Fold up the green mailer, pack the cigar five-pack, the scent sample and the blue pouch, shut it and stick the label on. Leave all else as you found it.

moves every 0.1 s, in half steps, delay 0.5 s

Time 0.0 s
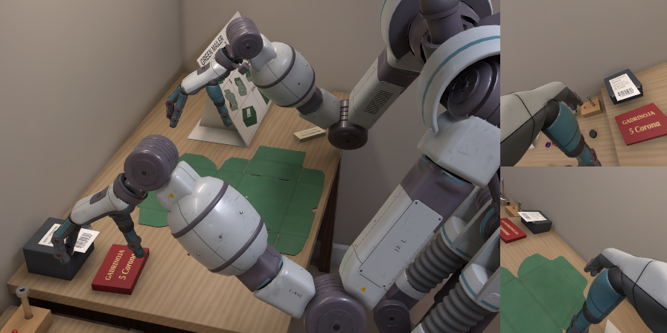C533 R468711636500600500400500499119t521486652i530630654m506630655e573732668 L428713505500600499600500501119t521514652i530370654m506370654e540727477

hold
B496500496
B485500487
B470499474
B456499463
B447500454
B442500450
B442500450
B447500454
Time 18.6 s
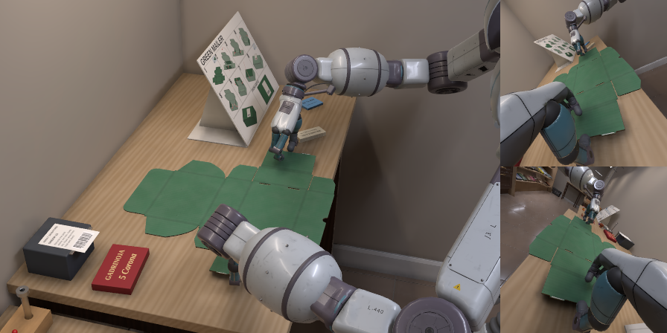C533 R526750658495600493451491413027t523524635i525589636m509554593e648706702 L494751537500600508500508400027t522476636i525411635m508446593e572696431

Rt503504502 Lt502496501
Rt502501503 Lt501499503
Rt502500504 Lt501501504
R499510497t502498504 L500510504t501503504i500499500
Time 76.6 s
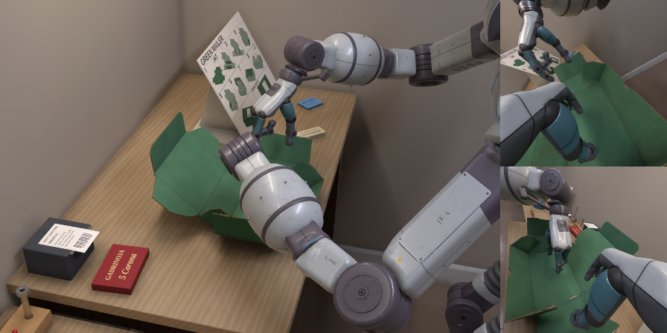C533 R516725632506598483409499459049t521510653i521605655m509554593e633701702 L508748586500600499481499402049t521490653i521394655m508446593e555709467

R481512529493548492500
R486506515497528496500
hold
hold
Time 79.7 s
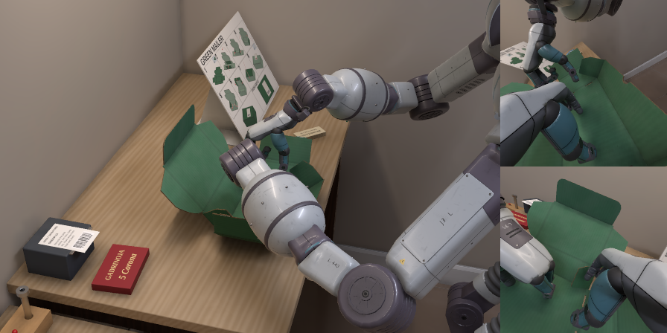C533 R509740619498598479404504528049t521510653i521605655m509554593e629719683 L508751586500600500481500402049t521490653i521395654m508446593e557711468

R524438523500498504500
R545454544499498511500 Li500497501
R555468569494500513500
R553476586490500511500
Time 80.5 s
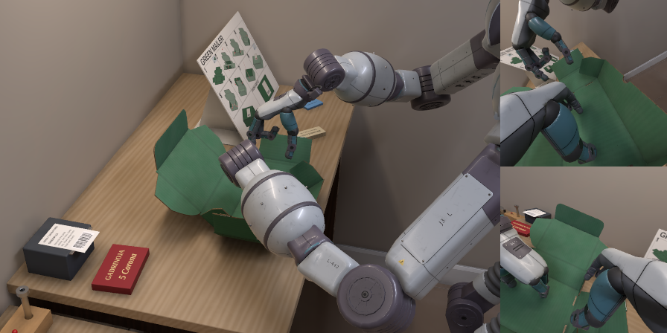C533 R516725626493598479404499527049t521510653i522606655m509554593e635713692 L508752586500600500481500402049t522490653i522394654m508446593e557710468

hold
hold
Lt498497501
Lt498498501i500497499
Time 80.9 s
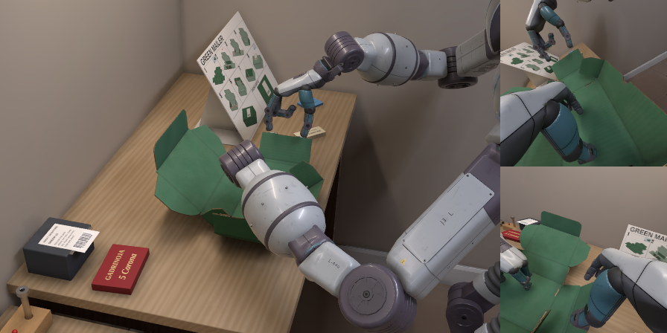C533 R526719646486595471404494527049t521510653i522606655m509554593e657702706 L508751586500600501481501402049t521490653i521395655m508446593e557711468

R495506502
R494508504
hold
hold
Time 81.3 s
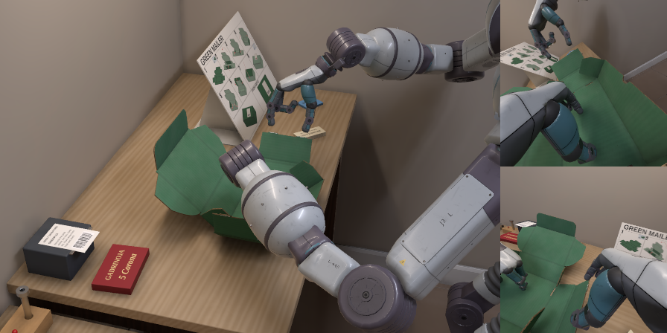C533 R527719649486594468404495528049t521510653i522606655m509554593e661700708 L508751586500600501481501402049t521490653i521394655m508446593e557711468

Li500497501
hold
R498514521496498500500
R503536562486498502500
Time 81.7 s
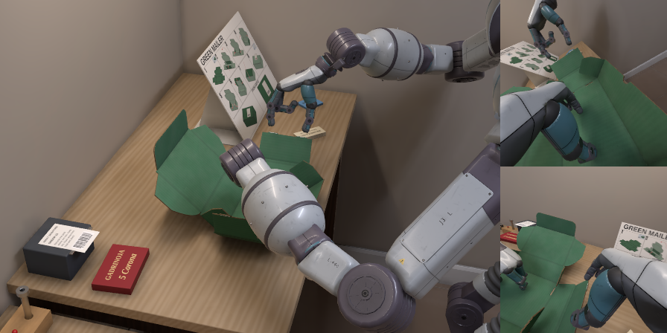C533 R527719649486594468404495528049t521510653i522606655m509554593e661701708 L508751587500600499481499402049t521490653i521394654m508446593e557711468

R507562577480500504500
R502584550482500505500 Lt499499500
R494586508489500504500
R484570474
R480546455
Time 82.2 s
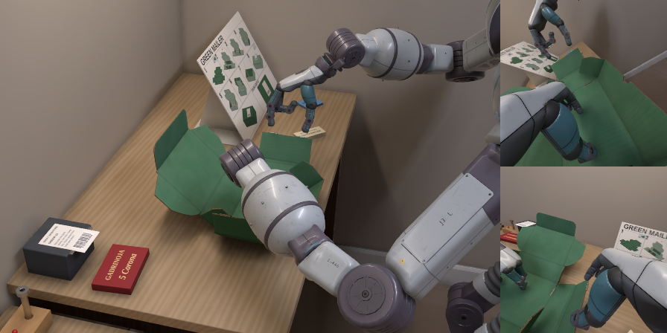C533 R527720650486593467404495527049t521510653i522606655m509554593e662700709 L508751586500600500481500402049t521489654i522394655m508446593e557711468

R481524448500500500500 Lt500498500
R480502450
R480484450
R481472448
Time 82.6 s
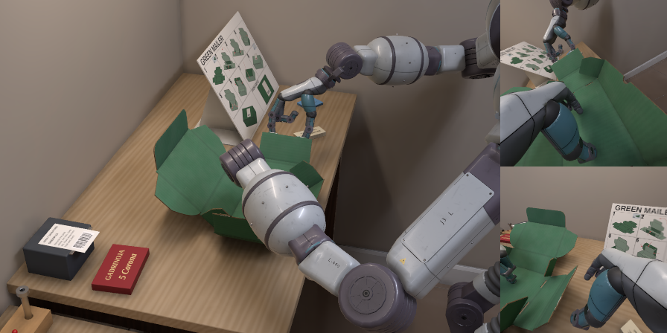C533 R529735660483589457404495527049t521510653i522606655m509554593e673699709 L508751587500600500481500402049t521490653i521395655m508446593e557711468

R480462446
R480462441
R477468438 Lt500499500i499497500
R475476437i500499500
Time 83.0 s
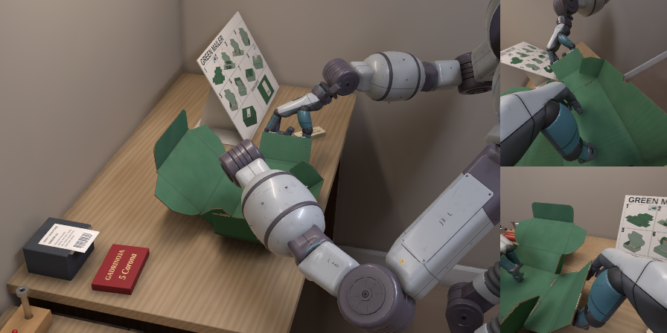C533 R525740649483588456404495527049t521510653i522606655m509554593e669708702 L508751586500600500481500402049t522490653i522394655m508446593e557711468

R476482435
R479490447 Lt501498500
R486498473
Rt502500500 Li500496500
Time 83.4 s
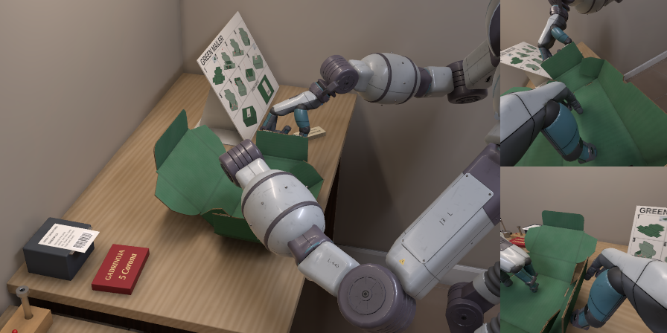C533 R522732637483588456404495527049t521510653i521606655m509554593e660713697 L508751586500600500481500402049t522490653i522394655m508446593e557711468

hold
Lt501498501
R498490504t502500500e499492511
R504460511e494480522
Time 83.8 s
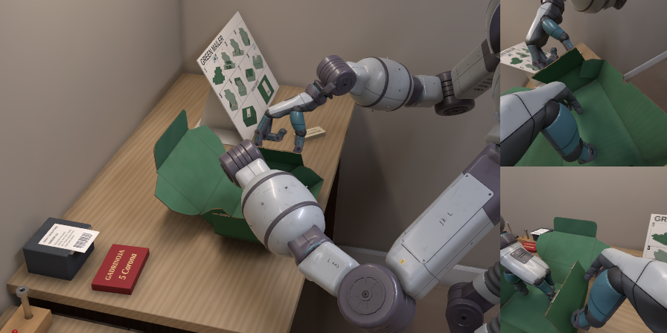C533 R518727624483588456404495527049t520510653i521605655m509554593e650719690 L508751586500600500480500402049t522490653i521394655m508446593e557711468

R506436514
R504434511500500496500 Lt501499501
R499450502500500491500 Li499497501
R495472496500500487500 L499534497
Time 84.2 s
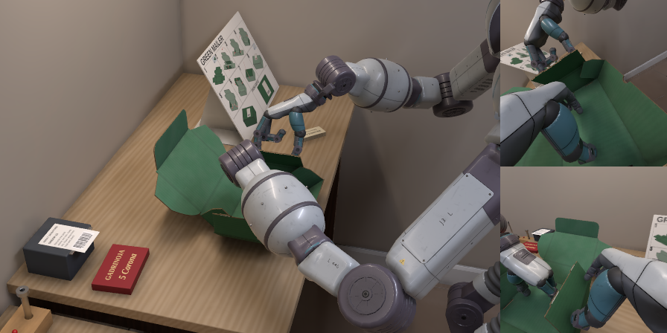C533 R518727623483588456404495527049t521510653i521605655m509554593e649719690 L508752586500600500480500402049t522490653i521394654m508446593e557711468

R495490488500500482500t499500500 L499518497
R495496484501498480500 L499486497t502499500i499496500
R496498476499498479500 L499444497
R500500464499498479500 L497400492t499501499i500501499
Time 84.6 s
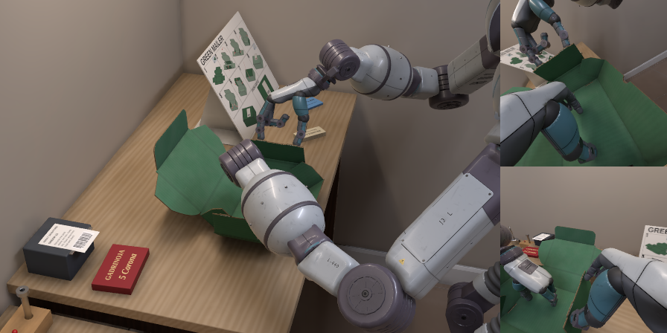C533 R520715625483588456404496527049t522510653i521605655m509554593e646715694 L508751586500600500480500402049t522490653i522394654m508446593e557711468

R506506443500498478500 L497384483i501503499
R508512419501498476500 L493382479
R505516404502498474500 L485396466501496494500
R506518398502498474500 L479418447504490482500
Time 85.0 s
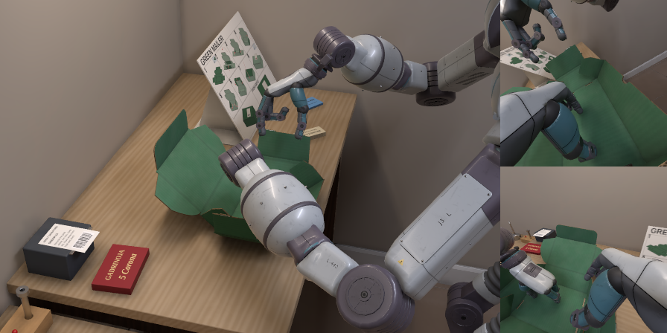C533 R520711622494590456404507527049t522510653i521605655m509554593e637713694 L508751586500600500480500402049t523489654i521392655m508446593e556710467

R506516396501498476500e424508436 L474446427509484469500
R507516394501498476500e423482458 L468470406511476454500
R508514415501500480500e433466483 L463486393514472444500
R505508458499500488500e466478497 L459494388517470444500
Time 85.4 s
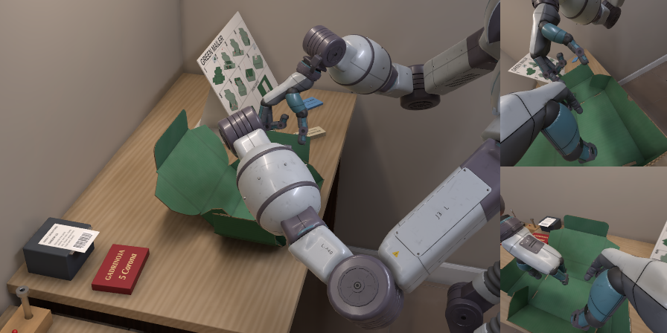C533 R521711610509589455406523526049t521510653i521605655m509554593e623713687 L507727583499600500481499402049t522489653i521394654m508446593e550702465

L455504397514470444500
L440518417514470444500
R501502503500500500500 L425540439513470446500
L410564456513472446500
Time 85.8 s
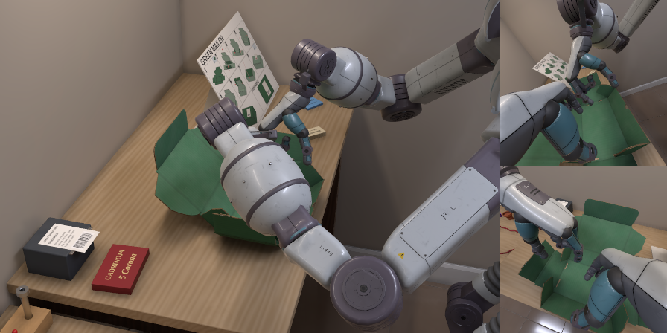C533 R523714588526586456412540525049t521510653i521605655m509554593e606714675 L503713569520598506494508400049t522490653i522394654m508446593e551697456

L400574467514472449500
L404574473512474453500
L421562479509478460500
L458536490504488478500
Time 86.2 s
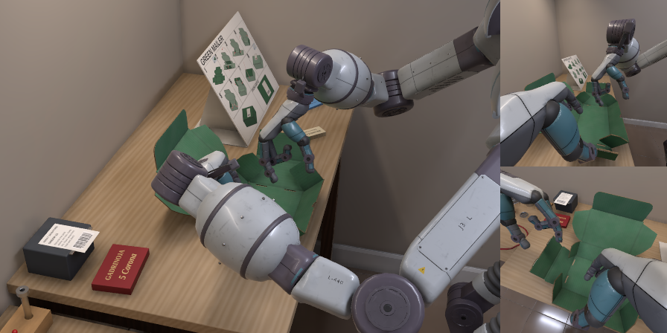C533 R524715582530584456414544525049t521510653i521605655m509554593e601711674 L493712548554580526521517404049t522490653i522394654m508446593e557698448

L489514499
hold
L502504501
hold
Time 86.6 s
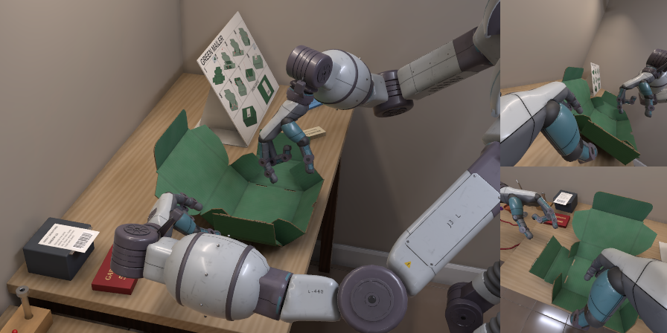C533 R524715582531584456414544525049t521510653i521605655m509554593e601711674 L474724540572551547547513413049t522490653i522394654m508446593e552701460

hold
R500500500 L497504501
R503498499
hold
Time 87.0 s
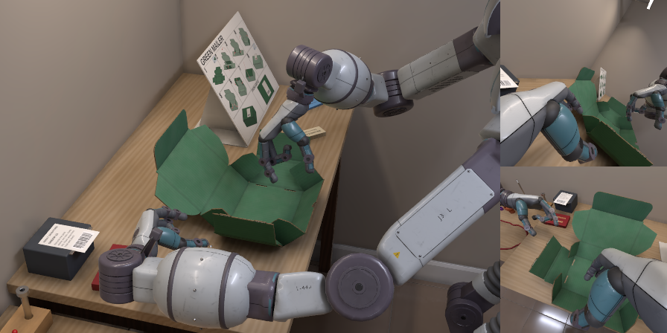C533 R524715582531584456414544525049t521510653i521605655m509554593e601711674 L469727539574543552553510416049t522490653i522394654m508446593e549700466

hold
hold
Lt499501500i500499500
Lt499506501i502493501m499499513
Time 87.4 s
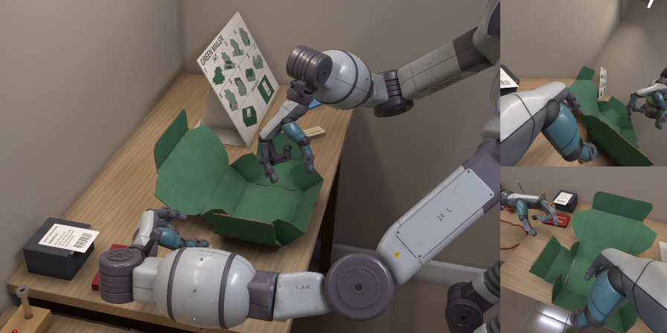C533 R524715582531584456414544525049t521510653i521605655m509554593e601711674 L468728539574543551553510416049t522490653i522394654m508446593e548700466

Lt500514501i505488502m498486539
Lt501516500i507481499m498451555
Lt501516498i506488499m498435545
Lt500511498i504490498m499448519
Lm500474502
Lm500485499
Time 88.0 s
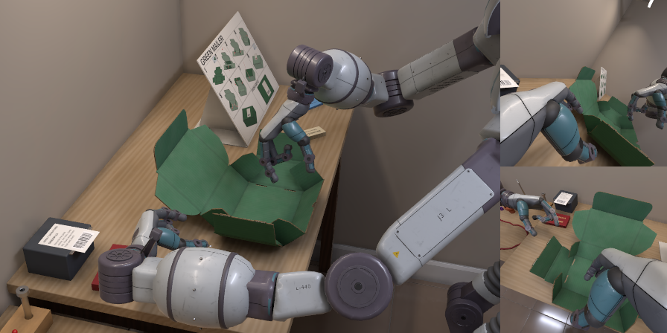C533 R524715582531584456414544525049t521510653i521605655m509554593e601711674 L468728539574543551553510416052t521492653i522392655m508446597e548700466

hold
hold
Rt500499500i500502500
Rt500494501i500507501
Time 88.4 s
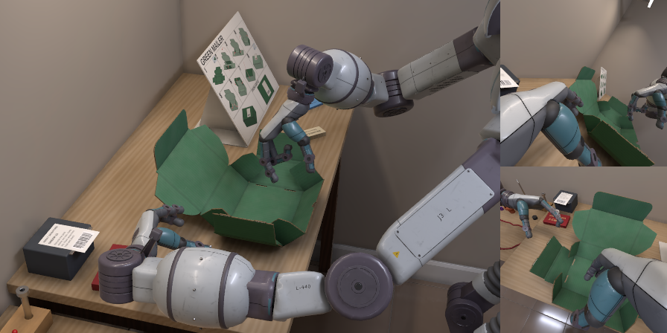C533 R524715582531584456414544525049t521510653i521605655m509554593e601711674 L468728539574543551553510416112t522511652i529373654m506385655e548700466

Rt500486501i500516500
Rt500482499i500516499
Rt500484498i500515497
Rt500490498
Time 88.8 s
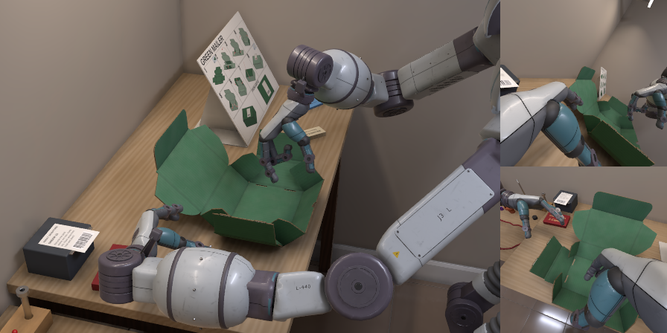C533 R524715582531584456414544525049t521510653i521605655m509554593e601711674 L468728539574543551553510416119t521514652i530370654m505370654e548700466

Rt500495499
hold
hold
hold
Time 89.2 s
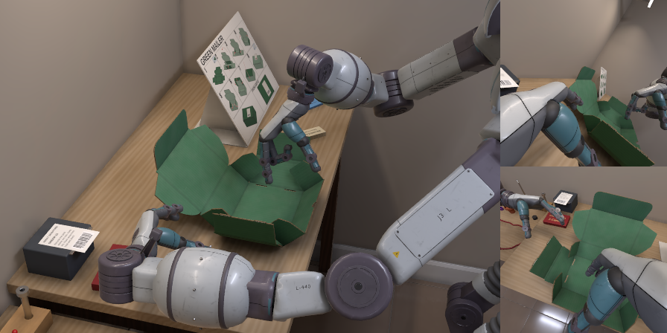C533 R524715582531584456414544525074t521494653i521623654m509554593e601711674 L468728539574543551553510416119t521514652i530370654m505370654e548700466

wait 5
R511514496504500511500t500502501i500490502 L498508504t500497501i500505501m500503500
R521530493506500521500t500506501i500487502 L499514506t500494501i500508501m500507500
R527536491506500525500t500509501i500486501 L502518510t500491501i500510500m500510500
R524532492506500525500t500511501i500489500 L500516509t500490500i500510500m500510500e495498506
R525534490506500525500t500511500i500495500 L498518508t500490500i500510500m500510500
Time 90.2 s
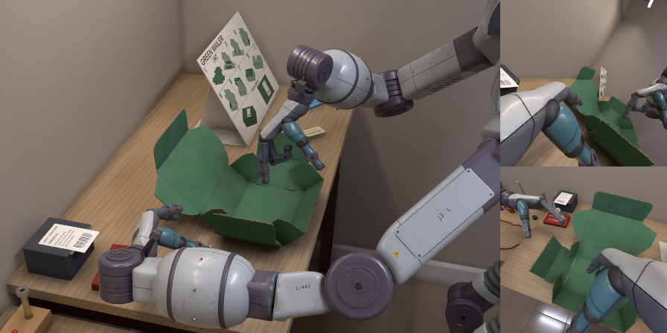C533 R524715582531584456414544525085t521486652i521629653m509554593e601711674 L468728539574543551553510416119t521514652i530370654m505370654e548700466

R524536492507502526500t500506499i500496500 L496518509t500490500i500506500m500511500
R525540490508502529500t500504498 L497528514t500494500i500505500m500505500
R524542492508502533500t500503500 L497538521500502500500t500494500i500504500m500505500
R521548493511500537500t500505500e567522513 L497554530t500494500i500504500m500501500
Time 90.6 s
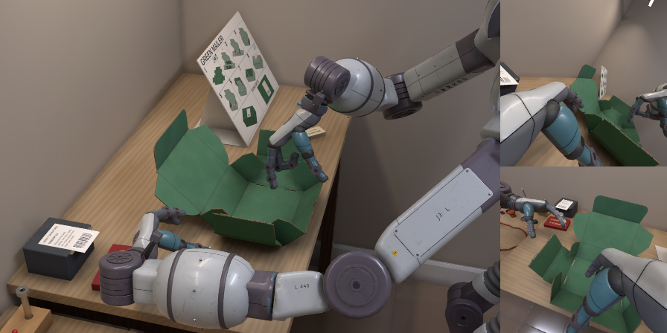C533 R528721581518590460408530526071t521493653i521614654m509554593e608714677 L468731540574543551552510415105t522506653i530381655m506378654e548701468

R517550493511500537500i500497500m500500499e566520510 L494560535t500499500i500501500m500501500
R509546495506500525500t500506500i500493500m500500497e554516504 L498550532t499500500m500501500
R501538498503500513500t500501500i500500501m500501500e535510502 L502530528
R495534502i500503500m500500501e520506501 L503520521
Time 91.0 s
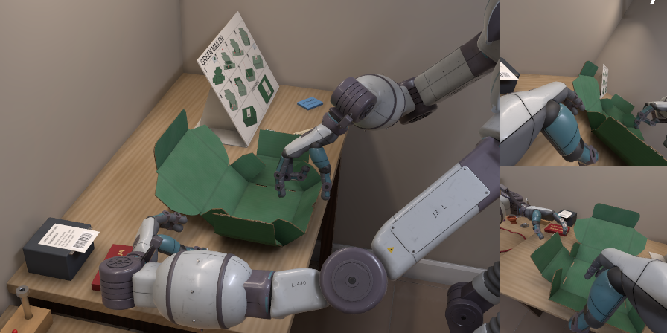C533 R532730579498594465404509528058t521503653i521609654m509554593e619718679 L468737543574543551552510415085t522495653i530390655m506389654e547701471

R493530501499500502500t500499500e512504499 L505518518m500501500
R496520500e506502501 L504510511
hold
hold
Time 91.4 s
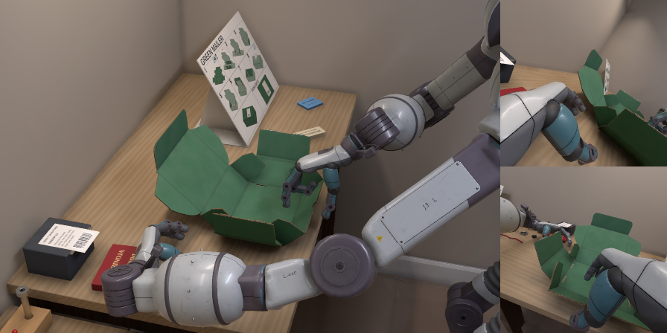C533 R534739578478593471405486528050t521509653i521604654m509554591e632723681 L467747550575542551552510415080t521492653i530392655m506391654e544702481

hold
L500500500
hold
R500498500 L500498500
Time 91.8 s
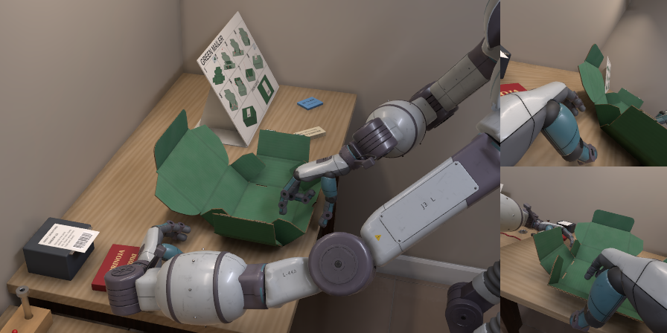C533 R533745578477593471405485528053t522508653i521608654m509554593e635723681 L468751553575543551552510415080t521492653i530392655m506392654e544703484

R502498501 L502496501
hold
L501500498
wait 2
R494500504 L506502523502502496500
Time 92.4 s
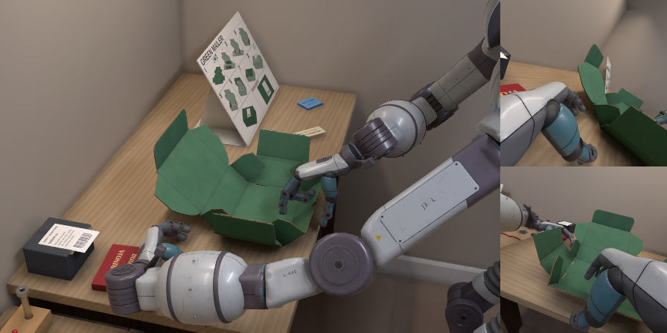C533 R533744578477593471405485528053t522508653i521608654m509554593e635723681 L468750553575543551552510415080t521492653i530392655m506392654e544703483

R488500507 L513504546504504493500
R485500508 L516504559504506493500
R483500507499500497500 L517500555503506495500
R479498507495500487500 L522496542502506501500
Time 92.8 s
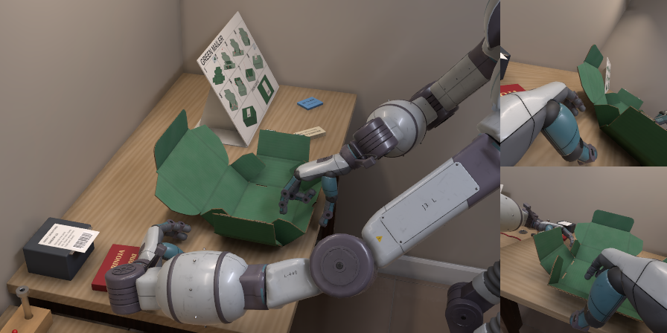C533 R533744579477593471405485528053t522508653i521608654m509554593e635723681 L468750553575543551552510415080t521492653i530392655m506392654e544703483

R474498507494500475500 L529494528502504505500
R469498509490498462500e436476500 L533492510504502511500e533528456
R463502513486500451500e424470496 L539492497504500515500e543532439
R458502513486500446500 L541488493502496519500e551532433
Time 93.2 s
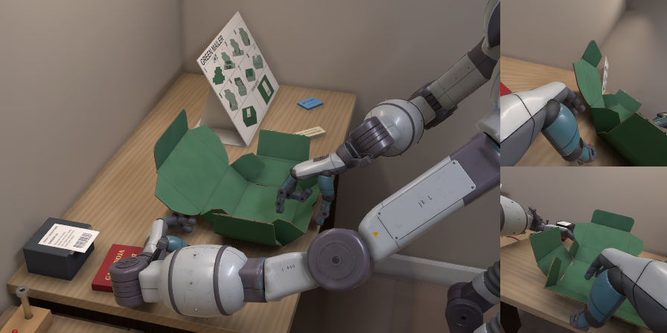C533 R531744580477593471405485528053t522508653i521608654m509554593e634723681 L471750562578539549549510414080t521492653i530392655m506392654e543704488

R462502510487500449500 L539488493500494518500i500501500
R471506508488500461500t500502500 L535492493497490512500
R481512506492500476500 L527496495493486505500
R492516503496500489500 L517496497492486503500
